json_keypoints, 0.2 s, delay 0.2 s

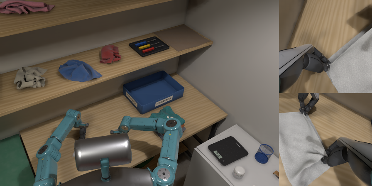R 522 -97 25, -40 16 -90, 91 15 -38, 0, tips 15 46 123, 22 52 126, 4 44 125. L 618 110 22, -42 12 -90, -84 34 43, 0, tips 15 -48 123, 22 -53 126, 4 -42 122. Base. Camera -462 19 1311, 74 -19 -65, -21 -98 4
{"right": {"points": [570.3, -116.2, 133.1, 512.8, -98.5, 28.8, 531.1, -95.4, 21.2], "thumb": [15.0, 46.4, 122.5], "index": [21.9, 52.1, 126.2], "middle": [3.8, 44.4, 124.6]}, "left": {"points": [667.9, 96.0, 130.5, 609.4, 113.2, 26.7, 626.1, 106.4, 18.1], "thumb": [15.0, -47.8, 122.7], "index": [22.1, -52.8, 126.4], "middle": [3.9, -41.8, 121.6]}, "base": [0.0, 0.0, 0.000]}

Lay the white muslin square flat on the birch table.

{"right": {"points": [570.4, -116.1, 134.1, 511.4, -98.7, 30.3, 532.4, -95.2, 21.6], "thumb": [15.1, 32.5, 123.5], "index": [22.2, 63.2, 126.3], "middle": [3.7, 59.5, 125.4]}, "left": {"points": [668.9, 97.1, 130.4, 608.9, 114.9, 27.3, 628.7, 106.9, 17.1], "thumb": [15.2, -31.8, 123.7], "index": [21.4, -61.8, 125.4], "middle": [3.1, -63.1, 124.8]}, "base": [0.0, 0.1, 0.000]}
